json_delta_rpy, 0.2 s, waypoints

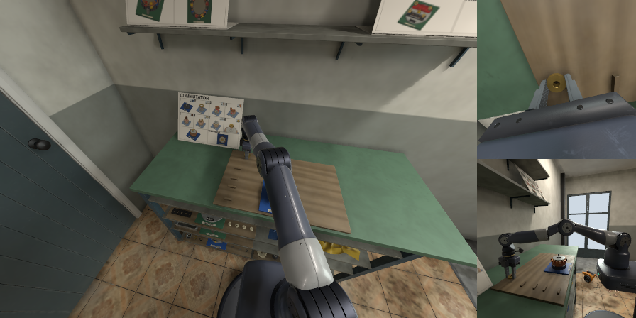R 694 267 26, 0 0 -100, -100 -1 0, 35. Base. Camera 21 172 690, 68 15 -72, 22 -98 0

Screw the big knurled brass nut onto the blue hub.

{"arm": {"position": {"x": -1.6, "y": -0.6, "z": 6.8}, "rotation": {"roll": -0.1, "pitch": 0.1, "yaw": 0.5}, "grip": 0.00}}
